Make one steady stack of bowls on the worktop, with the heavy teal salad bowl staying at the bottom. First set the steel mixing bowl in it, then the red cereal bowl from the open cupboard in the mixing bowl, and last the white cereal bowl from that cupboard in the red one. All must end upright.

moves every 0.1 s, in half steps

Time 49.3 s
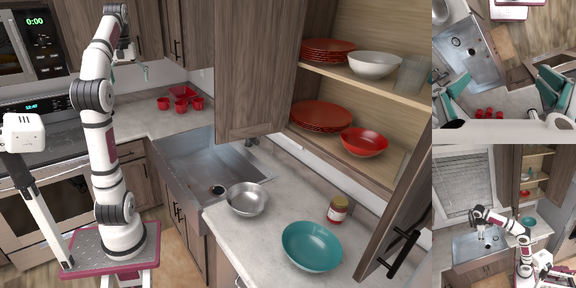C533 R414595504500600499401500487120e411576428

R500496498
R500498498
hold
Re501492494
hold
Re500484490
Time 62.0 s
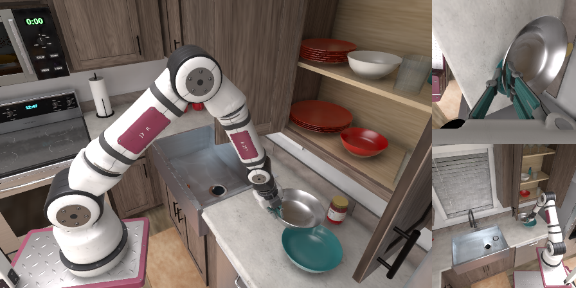C533 R552679406534593514587463533007e488546384

R561520427500532498500
R549548439500522498500
R531562461498512498500
R513556484
R502536498
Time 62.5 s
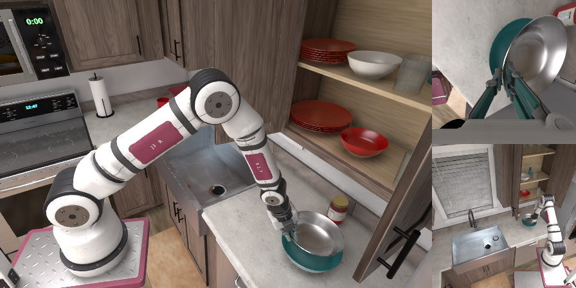C533 R562693394535593508591464520007e497557382

R498512500
hold
R498494502
hold
hold
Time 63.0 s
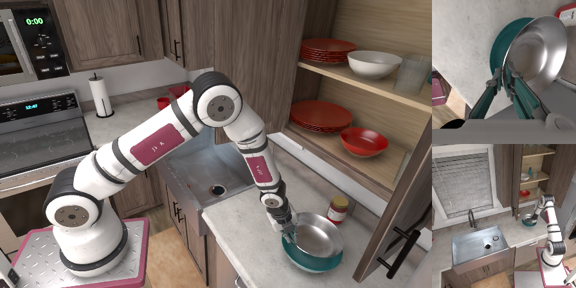C533 R562694394536593508591464520007e499559381

R500516500499500504500
R500534500498500512500
R500536502498500512500
R500526500499500504500
R498520498500500500500
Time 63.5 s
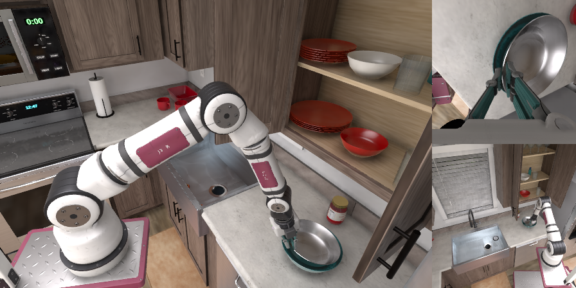C533 R562703394528596507594471521007e502566385

R498516500
R498506502
hold
hold
R498496500500500500500
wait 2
R498498500500500500517
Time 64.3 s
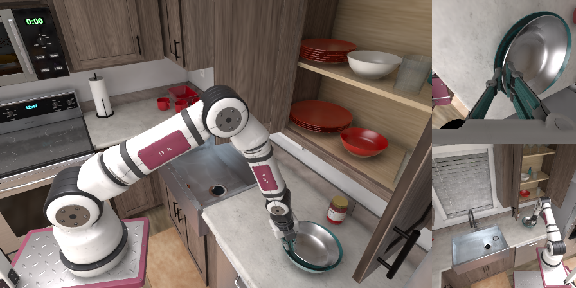C533 R562704394528596507593471521007e503568385

hold
hold
R498498500
hold
hold
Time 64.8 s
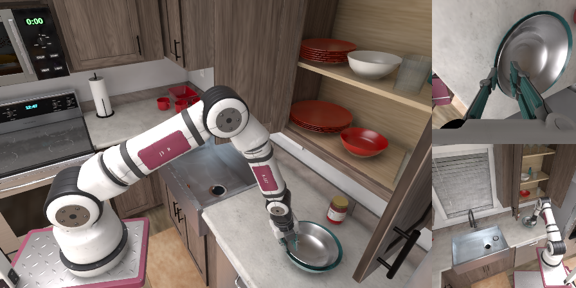C533 R562705394528596507593471521024e503568385

hold
R492468499
R484436497
R482410499
R481402503e450426506
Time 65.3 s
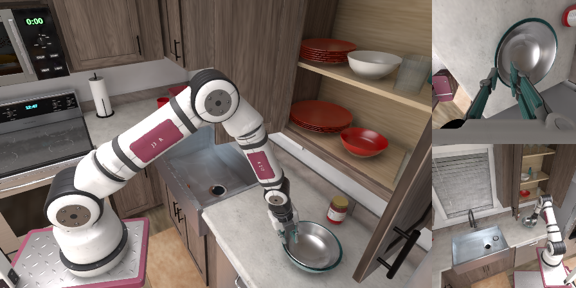C533 R560691394528596507593471521024e497559385

R486394510501498496500
R492390511501496494500
R496388522501496494500
R505386519501496494500
R511388520501496494500
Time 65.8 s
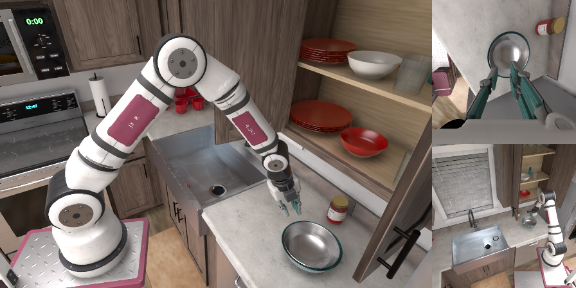C533 R559661398533594509591466524024e481540386

R515388521501496492500
R520390524503496492500
R529394523503498492500
R538396525501498492500
R544398528501496492500
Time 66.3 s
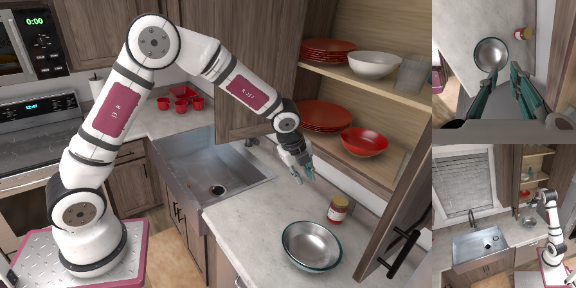C533 R568632405540591512587459526024e468531388

R552402527503498492500
R558408526503498492500
R564416527502498490500
R567426526502498490500e530520503
R557442522
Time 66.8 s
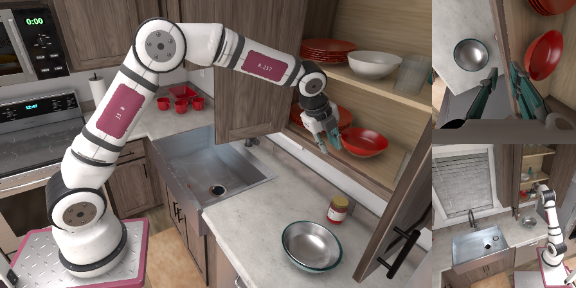C533 R585610412546588514584452526024e471533389

R542460513503500494500
R521480510
hold
hold
hold
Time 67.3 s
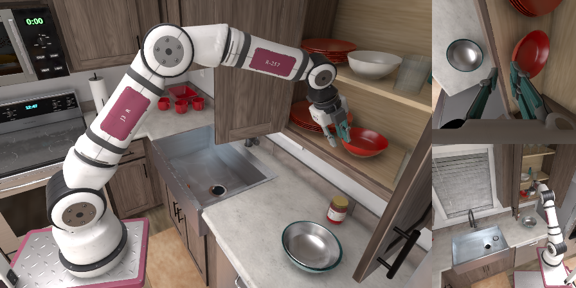C533 R589606413547587515583450526024e474536389

R516502513500500500514
R534508524
R538518525
R532520518
R522522512
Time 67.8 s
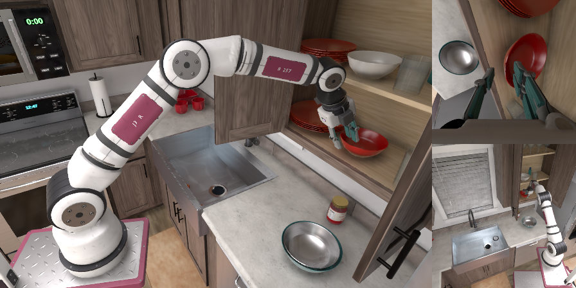C533 R597611418547587515583451526038e482543393

R515522509
R508514503
hold
hold
hold
R498496500500500498462
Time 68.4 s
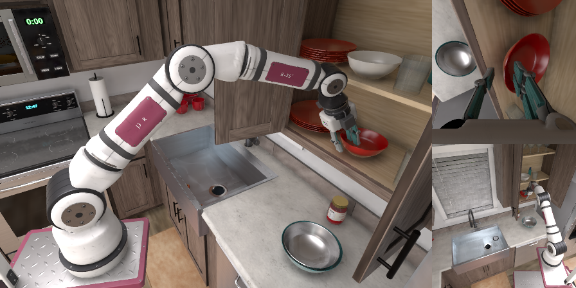C533 R599614419547587515583450526038e485546393

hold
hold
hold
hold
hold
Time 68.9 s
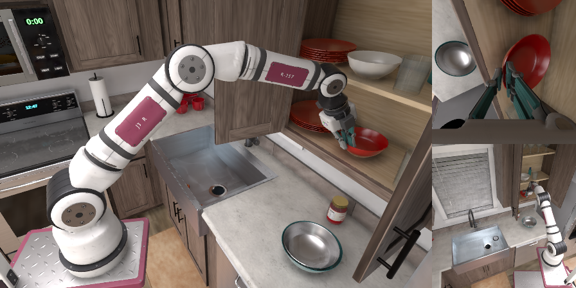C533 R599614419547587515583450526007e484546393

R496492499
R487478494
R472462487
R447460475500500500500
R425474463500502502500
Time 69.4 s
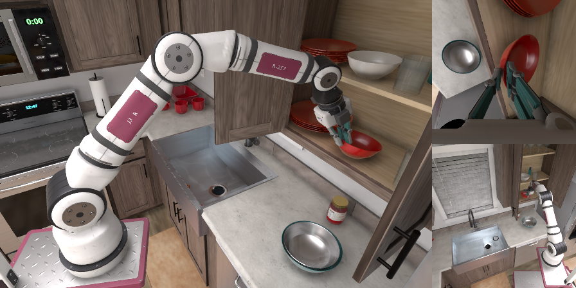C533 R591608415547587515583450526010e479540391

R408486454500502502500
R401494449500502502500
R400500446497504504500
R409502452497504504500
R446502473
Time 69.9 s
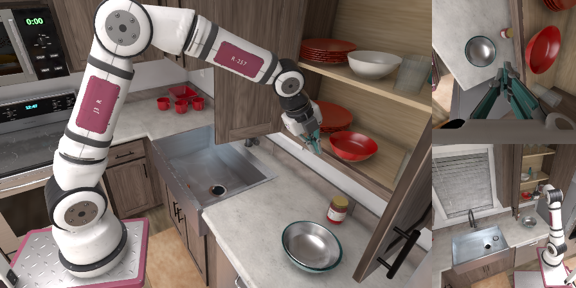C533 R567607402547587513584451524000e457523383

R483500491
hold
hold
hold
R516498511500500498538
